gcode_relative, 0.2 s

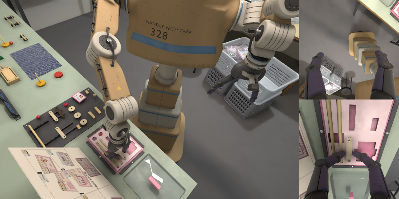R 483 -128 22, 0 0 -100, -83 56 0, 18, tips 0 -18 146, 0 17 147. L 299 234 290, 0 0 -100, 0 -100 0, 126, tips 0 75 146, 0 -74 147. Base. Camera 748 -13 757, -61 -5 -79, -18 98 8

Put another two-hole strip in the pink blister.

T1 G91 G1 X0.0 Y0.0 Z0.0 A0.0 B0.0 C0.0 S18.6
